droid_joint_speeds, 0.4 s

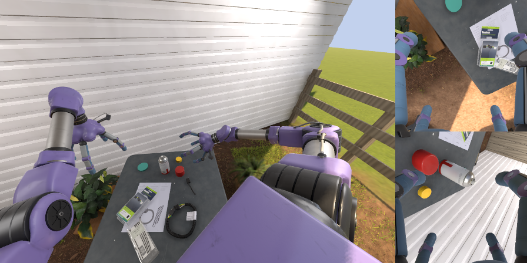R joints -25 79 98 -46 35 112, 572 -447 215, 63 57 -52, 62 2 78, 168, tips 0 -95 179, 93 0 179, 0 93 179, -93 0 179. L joints 72 -23 36 47 -141 138, 737 -27 357, 0 0 -100, -45 -89 0, 195, tips 0 110 179, 110 0 179, 0 -110 179, -110 0 179. Camera 83 -60 824, 58 -55 -60, -69 -72 0

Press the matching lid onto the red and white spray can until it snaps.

[-0.22, -0.13, 0.31, 1.01, -1.00, -0.61, 0.28, 0.000, 0.026, 0.001, -0.034, 0.000, 0.000, 0.000, -0.034, 0.001, 0.034, 0.000, 0.000, 0.00, 0.00, 0.00, 0.00, 0.00, 0.00, 0.00, 0.000, 0.000, 0.000, 0.000, 0.000, 0.000, 0.000, 0.000, 0.000, 0.000, 0.000, 0.000]
